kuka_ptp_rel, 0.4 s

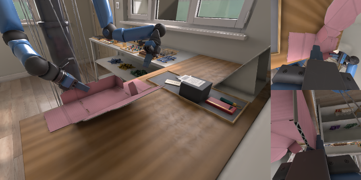R joints -6 -13 100 45 -81 89, 357 -30 810, 5 71 -70, -100 0 -7, 7. L joints 32 6 94 47 -106 -14, 472 275 893, 25 -67 -70, 1 -72 69, 0. Torso joints 720. Base. Camera 963 -205 1158, -66 54 -53, 64 77 0

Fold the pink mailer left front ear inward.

R: PTP_REL {A1 0.68, A2 6.14, A3 -0.57, A4 0.12, A5 -12.53, A6 11.57}
R: GRIP(0.2)
L: PTP_REL {A1 11.59, A2 -0.23, A3 -13.90, A4 3.55, A5 0.44, A6 -15.36}
L: GRIP(0.3)
